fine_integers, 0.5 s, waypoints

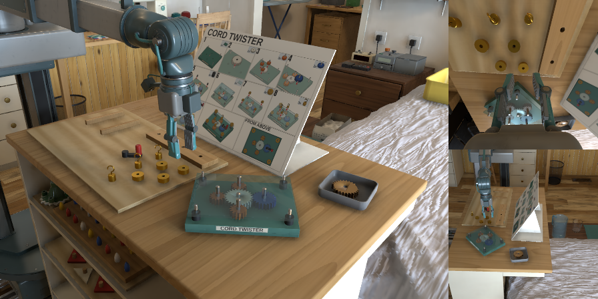R 785 79 76, 2 4 -100, -8 100 4, 36. Base. Camera 1342 -390 430, -61 66 -44, 73 69 2
78542,7950,7550,-1289,31208,662,3623,0,0,0

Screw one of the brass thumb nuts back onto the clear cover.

78371,8164,7128,-3277,31269,-72,3623,2,-20,0
